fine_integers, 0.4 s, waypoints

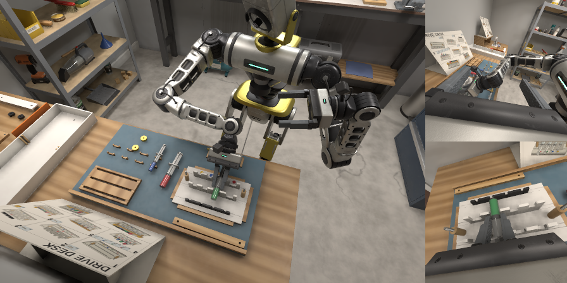R 485 40 69, 73 14 -67, 19 -98 0, 20. L 299 146 326, 34 -92 -17, -94 -34 0, 110. Base. Camera 804 201 771, -53 -31 -79, -49 87 -1
48480,4031,6875,-27832,-2662,-12478,2043,29915,14634,32573,16130,-11271,13521,11000,0,0,0

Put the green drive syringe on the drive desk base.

48506,4045,6811,-27840,-2655,-12460,3543,29916,14629,32586,16127,-11270,13519,11000,-1,1,-1
